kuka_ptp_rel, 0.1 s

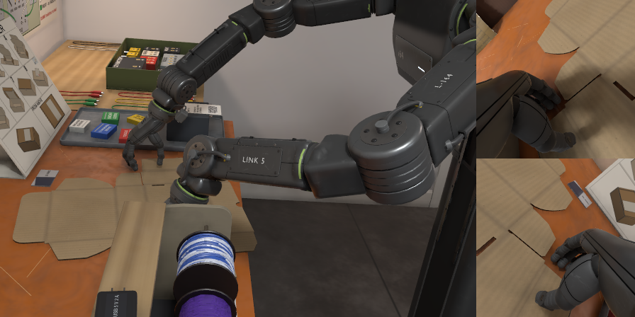R joints 78 18 -120 53 83 -32 37, 644 -140 17, -17 -3 -99, 97 19 -17, 44, tips 13 11 104, 18 68 106, 3 67 105, -10 68 102, -23 70 92. L joints 55 40 -80 81 40 -59 64, 574 220 17, -17 -3 -98, -97 -19 17, 44, tips 13 -11 104, 18 -67 106, 3 -68 105, -10 -68 102, -23 -70 92. Torso joints 742. Base. Camera 535 980 563, -8 -90 -42, -99 5 9

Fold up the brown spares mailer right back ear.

R: PTP_REL {A1 1.19, A2 1.94, A3 -1.39, A4 4.60, A5 -3.87, A6 0.19, A7 5.40}
R: GRIP(44.1)
L: PTP_REL {A1 -0.21, A2 0.21, A3 -0.01, A4 0.80, A5 -0.38, A6 -0.34, A7 0.56}
L: GRIP(44.3)
